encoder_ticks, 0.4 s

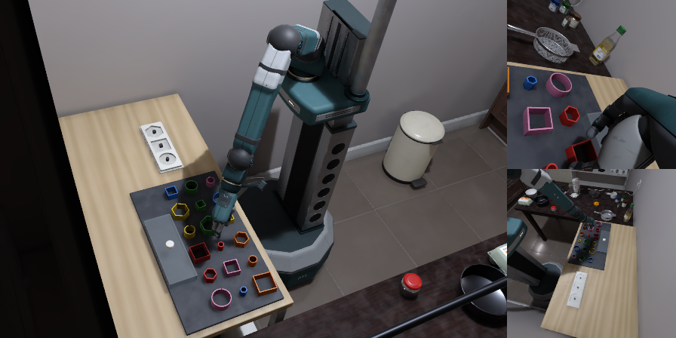R joints -39 51 96 -4 2, 536 408 929, -1 2 -100, 79 61 0, 21, tips 15 21 124, 15 72 125, 6 43 75. Torso joints 748. Base. Camera 1026 1269 2287, -37 -57 -73, -89 43 12
1603,2633,3136,2002,2071,21,15,21,124,15,72,125,6,43,75,748,0,0,2048

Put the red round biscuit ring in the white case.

1602,2620,3141,2010,2072,22,15,22,124,15,72,125,6,43,75,720,0,0,2048
